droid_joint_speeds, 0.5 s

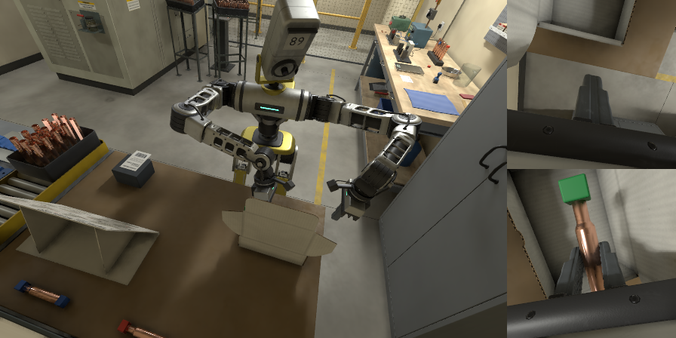R joints 101 9 -102 90 84 -65 1, 478 68 953, 30 21 -93, 95 -16 27, 21. L joints 114 55 -111 89 113 -85 -65, 473 282 1011, -2 -19 -98, -99 11 0, 0. Torso joints 390. Base. Camera 956 59 1630, -71 -8 -70, -18 98 7

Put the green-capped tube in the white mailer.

[-0.33, -0.24, -0.21, -0.42, -0.17, 0.29, -0.17, 1.00, 0.00, 0.00, 0.00, 0.00, 0.00, 0.00, 0.00, 1.00, -0.002, 0.000, 0.000, 0.000]
